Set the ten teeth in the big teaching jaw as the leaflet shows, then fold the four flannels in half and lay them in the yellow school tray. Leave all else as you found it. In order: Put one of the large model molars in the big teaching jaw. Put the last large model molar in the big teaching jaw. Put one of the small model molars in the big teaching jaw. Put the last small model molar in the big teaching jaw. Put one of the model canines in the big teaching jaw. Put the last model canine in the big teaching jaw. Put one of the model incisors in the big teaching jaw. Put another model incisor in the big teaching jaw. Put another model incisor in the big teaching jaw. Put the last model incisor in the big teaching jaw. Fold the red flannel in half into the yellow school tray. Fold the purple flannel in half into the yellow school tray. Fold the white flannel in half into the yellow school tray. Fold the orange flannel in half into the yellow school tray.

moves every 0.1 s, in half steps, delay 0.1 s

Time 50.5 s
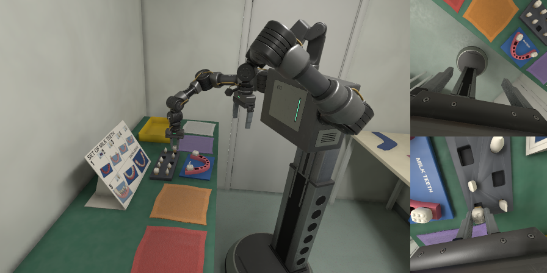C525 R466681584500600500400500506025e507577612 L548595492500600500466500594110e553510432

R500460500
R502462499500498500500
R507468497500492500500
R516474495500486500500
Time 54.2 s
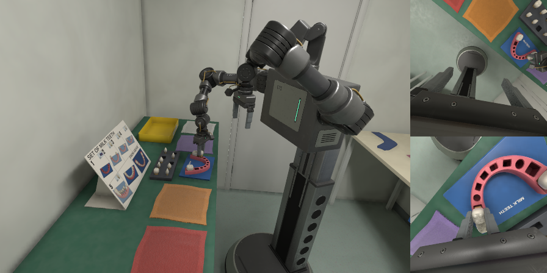C525 R507682572500600500444500417025e513575621 L548595492500600500466500594110e553510432

R502516499
R500516500
R500516500
hold
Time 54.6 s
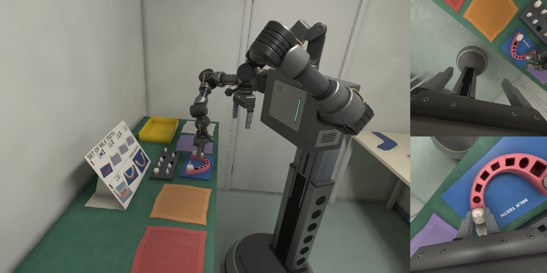C525 R507686572500600500444500417025e513577620 L548595492500600500466500594110e553510432

R500506500
hold
hold
R500506500500500500519
hold
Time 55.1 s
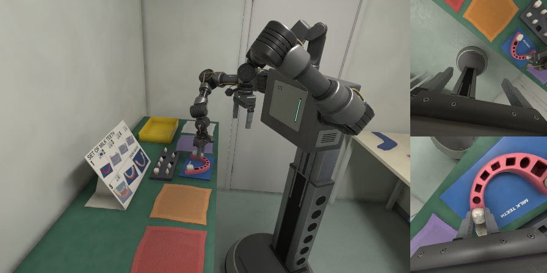C525 R507686572500600500444500417025e513578620 L548595492500600500466500594110e553510432

hold
hold
R500498500
R502484499
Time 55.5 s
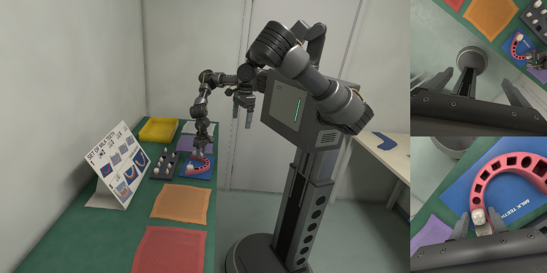C525 R507687572500600500444500417044e513578620 L548595492500600500466500594110e553511432

R502472499
R500464500
R501464502
R500462500
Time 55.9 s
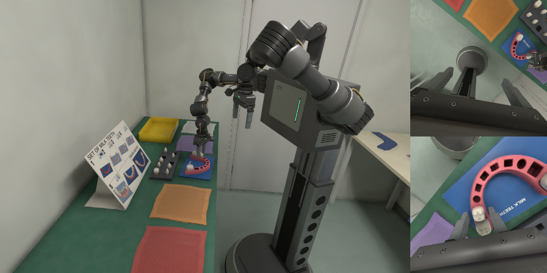C525 R507683572500600500444500417044e513576621 L548595492500600500466500594110e553510432

R499464498500502500500
R491468492500506500500
R483476485500512500500
R471482477500516500500
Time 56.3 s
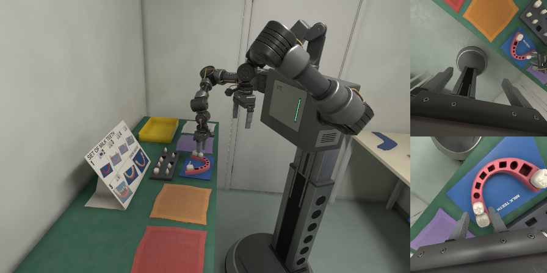C525 R506676572500600500442500418044e514573622 L548595492500600500466500594110e553510432

R463486470500520500500e475486469
R454490465500524500500
R449490462500526500500
R445494457502526499500
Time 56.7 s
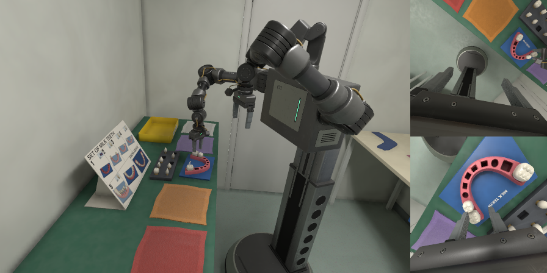C525 R500673567500600500433500426044e510570617 L548595492500600500466500594110e553510432

R441494452500528500500
R437496451500530500500
R434498450500530500500
R432498447500530500500
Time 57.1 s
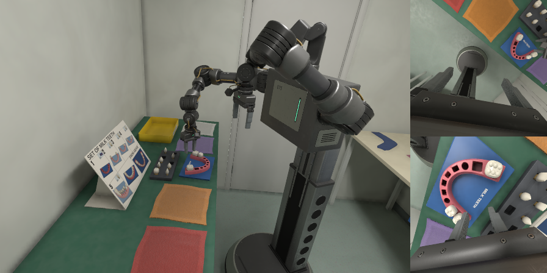C525 R489672558500600500420500440044e504571608 L548595492500600500466500594110e553510432

R430500446500532500500
R429500444501532502500e471502426
R430502446501532502500
R430502446500532503500
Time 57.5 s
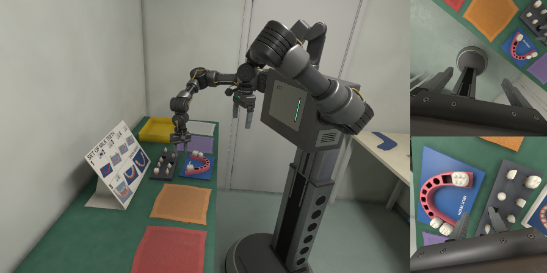C525 R476672548501600500409501458044e499572595 L548595492500600500466500594110e553510432

R433506449498532501500
R434506450500530500500
R437508453500530500500
R441508455501528502500
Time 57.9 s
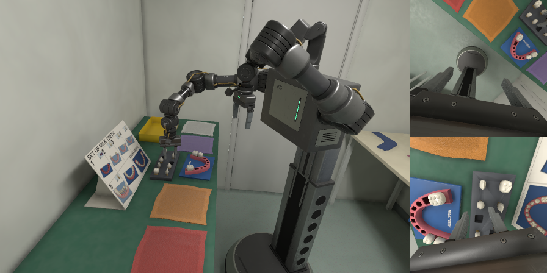C525 R463673538500600500403500477044e495574581 L548595492500600500466500594110e553510432

R446510459500526503500
R453510461500524503500
R458514467500522500500
R465516472500520500500
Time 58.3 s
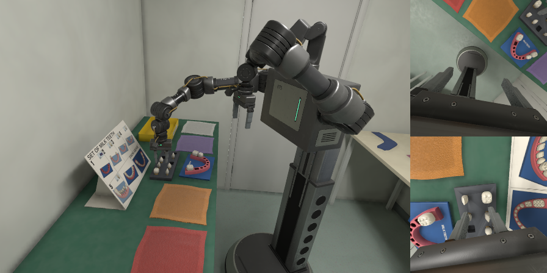C525 R452675530500600500400500495044e494578566 L548595492500600500466500594110e553510432

R472520479500516500500
R483526488
R492530496501504502500
R498534501
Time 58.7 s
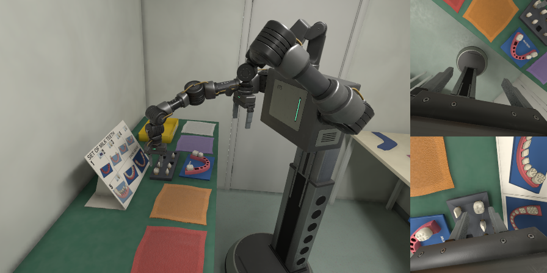C525 R447679526501600500400501505044e495582553 L548595492500600500466500594110e553510432

R500534500
R500534500
R502532499
R500522500
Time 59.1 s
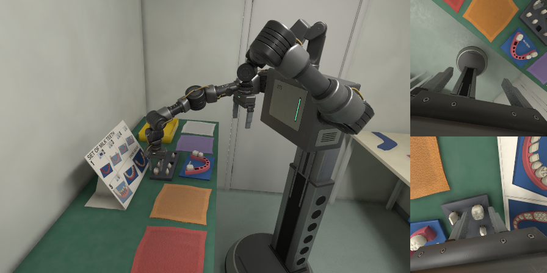C525 R447685526500600500400500506044e497588549 L548595492500600500466500594110e553510432

hold
hold
hold
R500500500500500500460
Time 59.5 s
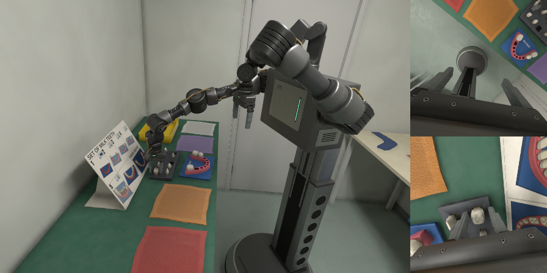C525 R447688526500600500400500506044e498590547 L548595492500600500466500594110e553510432

R500500500500500500460
R500500500500500500460
R500498500500500500460
R500498500500500500473
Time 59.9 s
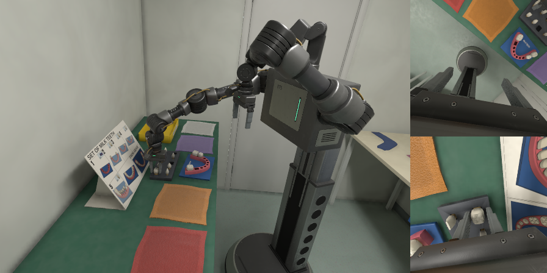C525 R447688526500600500400500506027e498590547 L548595492500600500466500594110e553510432

hold
hold
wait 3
R500486500
R500470500
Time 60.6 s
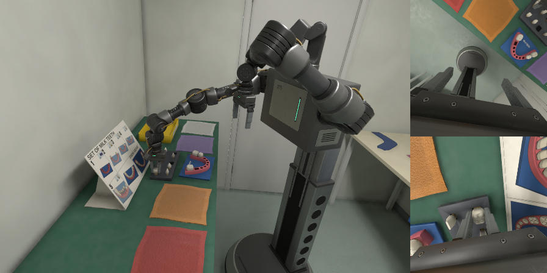C525 R447688526500600500400500506025e498590546 L548595492500600500466500594110e553510432

R500460500
R502460499
R503460500
R502460499
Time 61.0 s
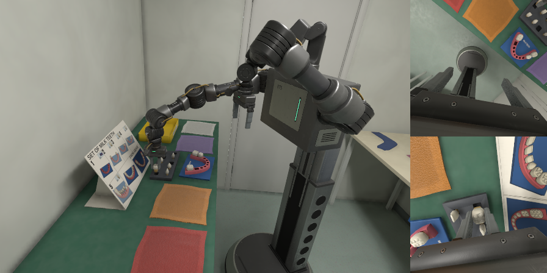C525 R447681526500600500400500506025e496585551 L548595492500600500466500594110e553510432

R500458500
R503462500
R508468501500506500500e494470528
R518476506500514500500
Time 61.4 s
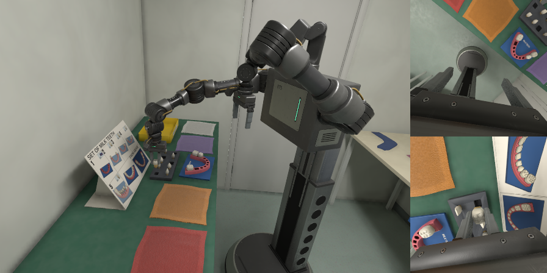C525 R447673526500600500400500506025e494580555 L548595492500600500466500594110e553510432

R528482506499520498500
R535486508499524498500
R540490509500526500500
R546492509500530500500
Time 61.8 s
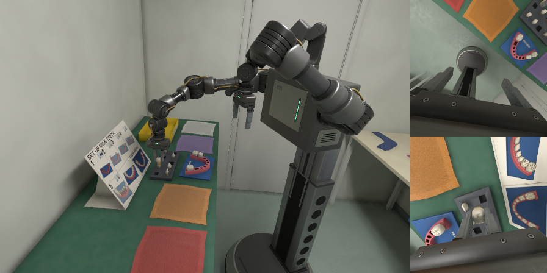C525 R452670527500600500402500519025e493576563 L548595492500600500466500594110e553510432

R552492510500532500500
R554492510499534498500
R558494512500534500500
R560494513500534500500e506496546
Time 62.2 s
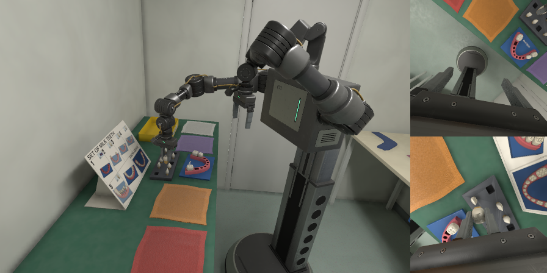C525 R461669529500600500408500540025e494577573 L548595492500600500466500594110e553510432

R564496515500536500500e504488540
R564498513499538498500e507490541
R567500513499538498500e506490536
R567500513499538498500e505494529
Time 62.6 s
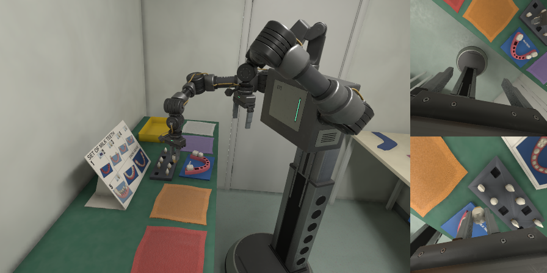C525 R473668532499600500420500560025e495576582 L548595492500600500466500594110e553510432

R564500513500538497500e506496526
R563502514500538497500e507504525
R560504513500536500500
R558504512500534500500e506502521
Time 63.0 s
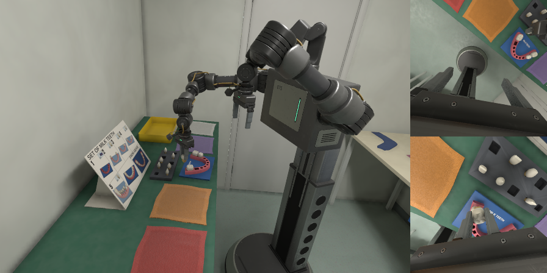C525 R485668534500600500437500578025e496575587 L548595492500600500466500594110e553510432

R554506510500532500500e503494513
R550506511500530500500e503498510
R543508509500528500500e503502510
R539510507499526498500
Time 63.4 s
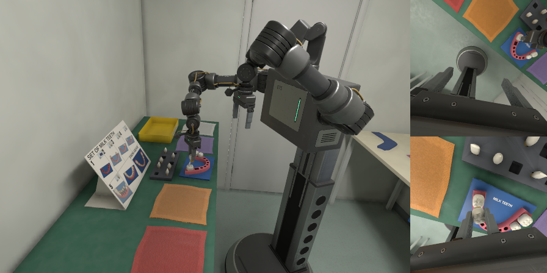C525 R495669536499600500455500589025e497575591 L548595492500600500466500594110e553510432

R533514506499522498500
R525518506500520500500
R515522503
R506528501
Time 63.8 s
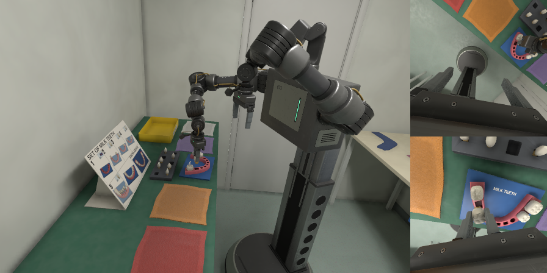C525 R501672538500600500469500595025e498577592 L548595492500600500466500594110e553510432

R503532500
R500530500
R500520500500500500500
hold
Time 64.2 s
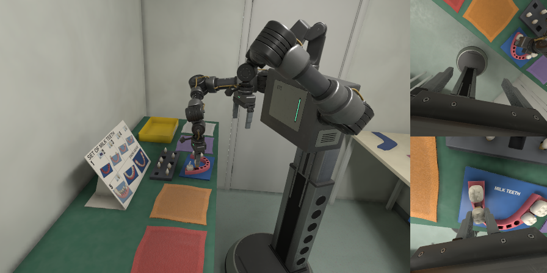C525 R502678538500600500469500595025e499581592 L548595492500600500466500594110e553510432

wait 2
R500500500
hold
R501506502504500502500
R503510500507500502500
R502514499507500502500
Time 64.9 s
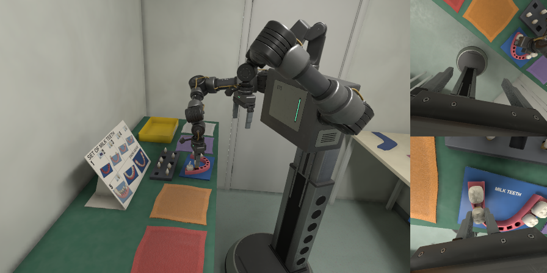C525 R501679538500600500469499595025e499582591 L548595492500600500466500594110e553510432

R500516500
R500516500
R500518500
R500516500500500500500
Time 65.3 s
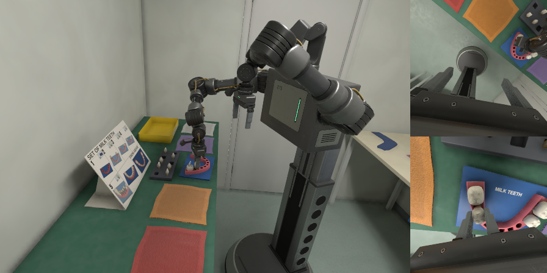C525 R502682538499600504469496595025e498584588 L548595492500600500466500594110e553510432

R500518500
R502518499
R502518499
hold
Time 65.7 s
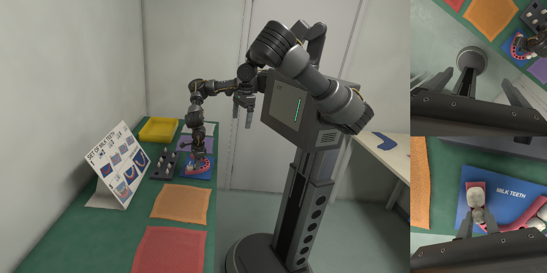C525 R502685538499600504469496595025e499587588 L548595492500600500466500594110e553510432

hold
hold
hold
R500506500500500500519
hold
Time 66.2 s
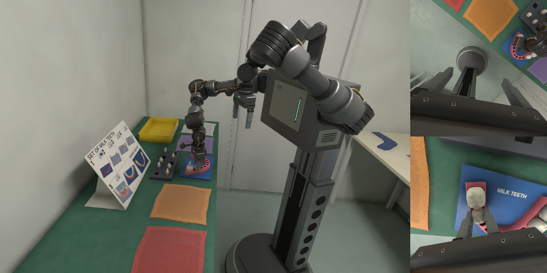C525 R502686538499600504469496595025e499587588 L548595492500600500466500594110e553510432

hold
hold
R501492502
R501478502
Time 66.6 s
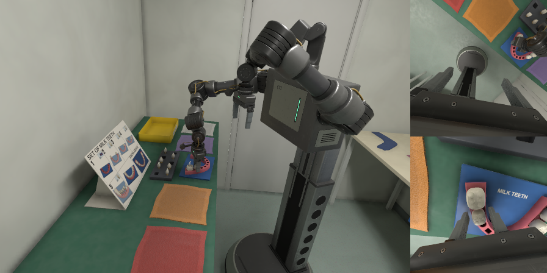C525 R502687538499600504469496595044e499588587 L548595492500600500466500594110e553510432

R500466500
R499462498
R500462497
R500464500e494470502
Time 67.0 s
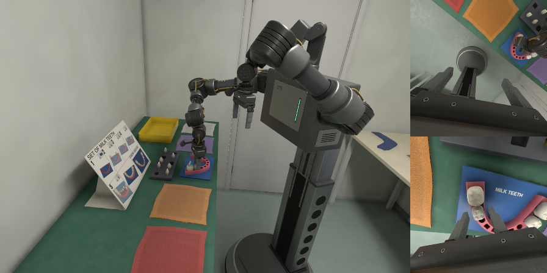C525 R502682538498600504470496595044e498584588 L548595492500600500466500594110e553510432

R497466500500496500500
R493472501500490500500
R486478501500482497500
R478484502500478497500
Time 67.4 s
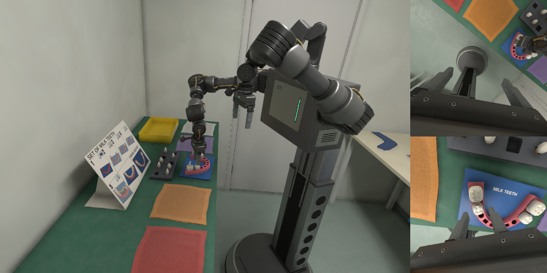C525 R501675538498600504467496594044e497579589 L548595492500600500466500594110e553510432

R473488501500476500497
R470492501500472500497
R466492502500470500500
R463494502499468498500
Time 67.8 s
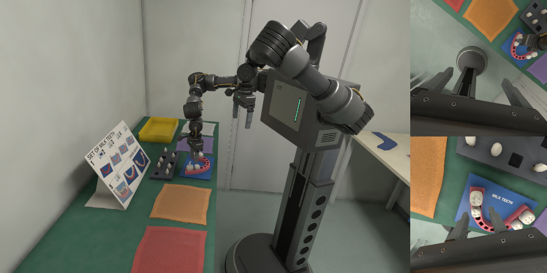C525 R496673538499600503453496588041e497577590 L548595492500600500466500594110e553510432

R458494503499466498500
R458496503499464498500
R456498502500464500500
R456500502500464500500
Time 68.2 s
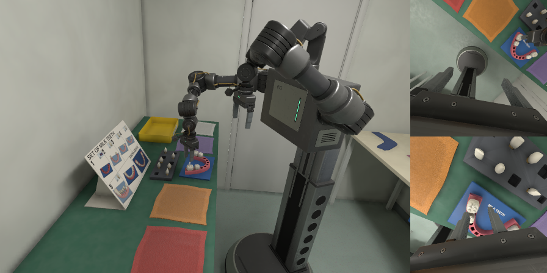C525 R489672538499600502434498575041e497575590 L548595492500600500466500594110e553510432

R454500504500464500500
R456502502499462498500e497486493
R456504502499462498500
R456504502500462500500
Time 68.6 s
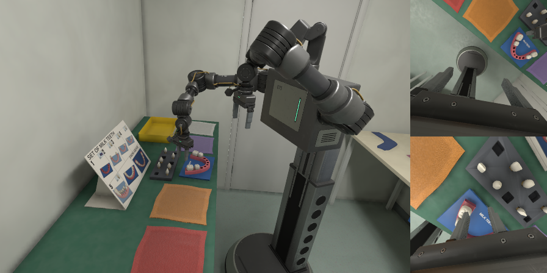C525 R480672539499600502418498557041e497574589 L548595492500600500466500594110e553510432

R457506501500464500497
R458506503498466501497
R460508501497468500497
R463508502500468500497
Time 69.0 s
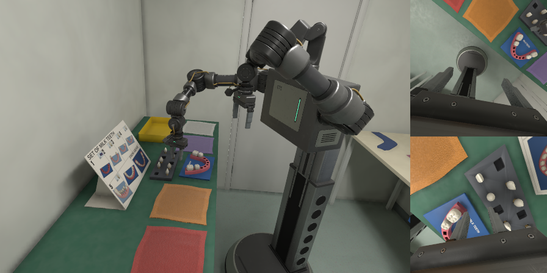C525 R472673539499600501407499536041e496573586 L548595492500600500466500594110e553510432

R468510502500470500500
R471512503500472500500
R476516502499476498500
R480520501500478500500
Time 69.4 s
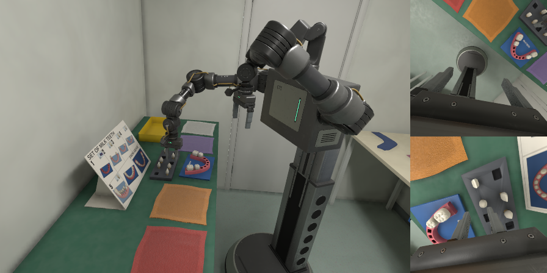C525 R466675540500600500401500517038e495573583 L548595492500600500466500594110e553510432

R487524500500484500500
R493528501
R498532501
R500534500
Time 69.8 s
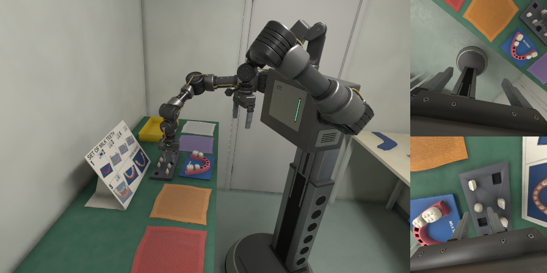C525 R463679540500600500400500506038e495576579 L548595492500600500466500594110e553510432

R502534499
R500534500
R500526500
hold
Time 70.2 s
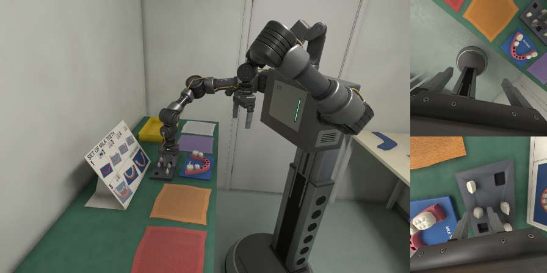C525 R463686540500600500400500506038e495580577 L548595492500600500466500594110e553510432

R500504500
hold
R502500499500500500462
hold
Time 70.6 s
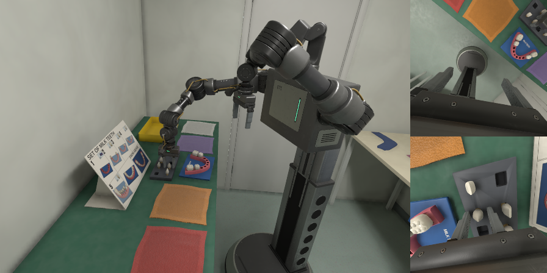C525 R463688540500600500400500506038e495582577 L548595492500600500466500594110e553510432

hold
hold
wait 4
R500484500
R500470500e497474505
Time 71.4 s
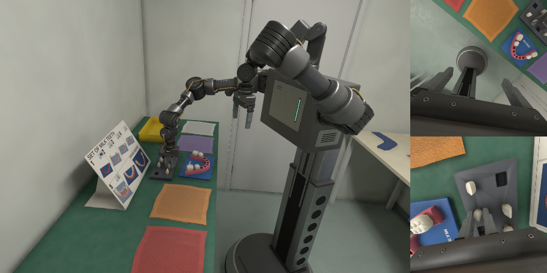C525 R463688540500600500400500506020e495582577 L548595492500600500466500594110e553510432

R500460500
R500460500
R500460500
R500460500
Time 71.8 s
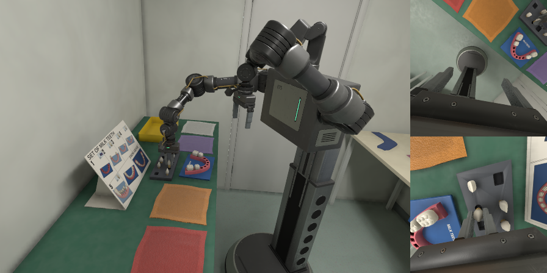C525 R463682540500600500400500506020e495577578 L548595492500600500466500594110e553510432

R501460502
R503462500
R510466500500506500500
R517472499500514500500
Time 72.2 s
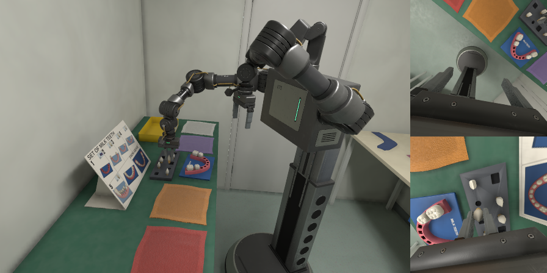C525 R463674540500600500400500506020e495572581 L548595492500600500466500594110e553510432

R528480500500522500500
R536486500500526500500
R544490500500528500500
R550492501500530500500
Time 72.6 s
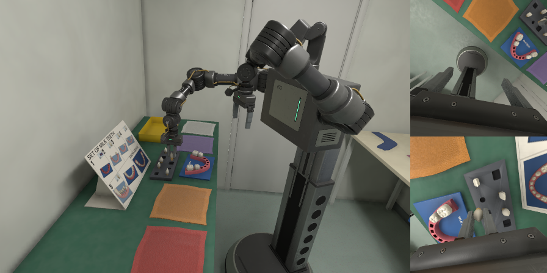C525 R467670540500600500402500518020e495570585 L548595492500600500466500594110e553510432

R557492500500532500500e506496523
R560492501499534498500
R562494501499536498500
R564498500499538498500
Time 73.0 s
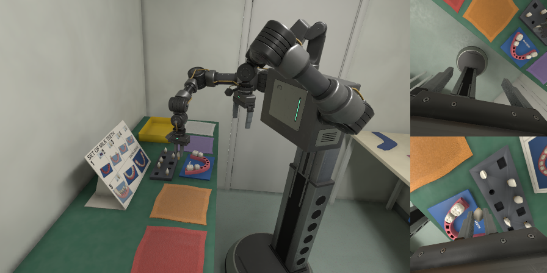C525 R477668540499600500407499538020e497570590 L548595492500600500466500594110e553510432

R567500500500538500500
R565500501502538499500
R562502501502536499500
R561504499499536498500
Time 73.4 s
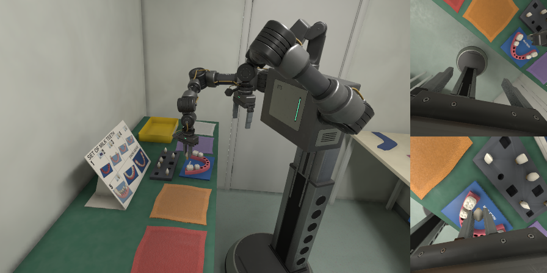C525 R490668541500600500420500560020e498572594 L548595492500600500466500594110e553510432

R558506499499534498500
R554506500500532500500e501508504
R548508499500530500500e499506496
R544510500500528500500
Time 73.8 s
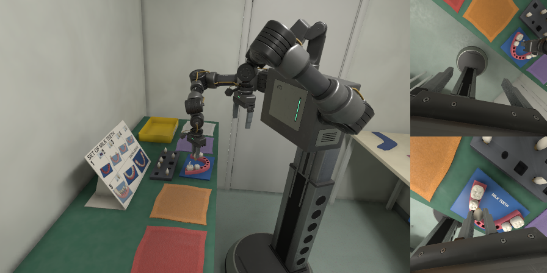C525 R501669541500600500435500576020e499574595 L548595492500600500466500594110e553510432

R536514500500524500500
R528518500500520500500
R516524500500512500500
R507530499
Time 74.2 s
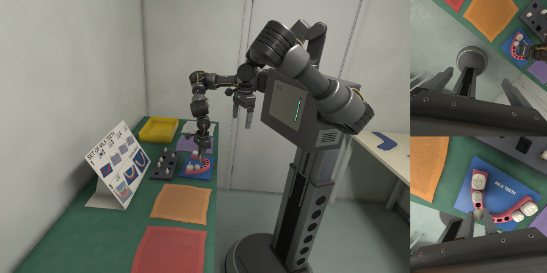C525 R508672541500600500449500586020e499577594 L548595492500600500466500594110e553510432

R500534500
R500532500
R500520500
hold
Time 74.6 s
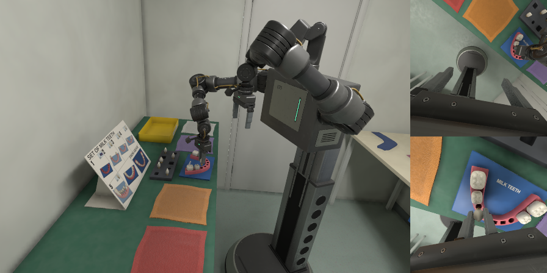C525 R509678541500600500451500587020e499581594 L548595492500600500466500594110e553510432

hold
hold
R502504499
R503508500
R503514500
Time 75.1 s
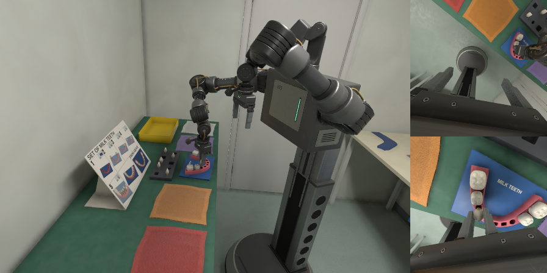C525 R509679541500600500451500587020e500582594 L548595492500600500466500594110e553510432

R500514500
R500514500
R500514500
R500514500
